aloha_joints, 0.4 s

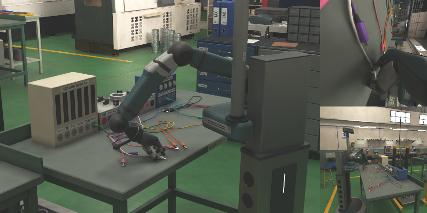R joints -78 61 80 92 123, 125 391 1, -59 -33 -74, 50 -87 -1, 2, tips 17 33 107, 19 57 107, 7 44 65. Torso joints 665. Base. Camera -1449 1367 767, 82 -50 -28, -52 -85 0
[-1.355, 1.067, 1.401, 1.612, 2.146, 0.02, 0.017, 0.033, 0.107, 0.019, 0.057, 0.107, 0.007, 0.044, 0.065, 0.665, 0.000, 0.000, 0.000]

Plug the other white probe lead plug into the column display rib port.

[-1.341, 0.890, 1.488, 1.652, 2.034, 0.00, 0.019, 0.049, 0.096, 0.023, 0.038, 0.094, 0.007, 0.045, 0.063, 0.665, 0.000, 0.000, 0.000]
